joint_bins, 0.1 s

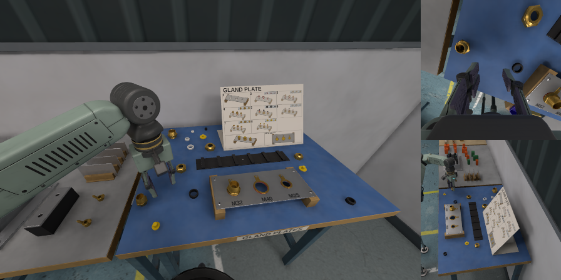R joints -87 107 57 127 56 104 105, 521 95 980, 0 -1 -100, 44 -90 1, 47. Torso joints 579. Base. Camera 243 -12 1325, 81 -11 -58, -13 -99 0

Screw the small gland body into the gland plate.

120 127 133 125 133 127 140 99 127 128 128 128
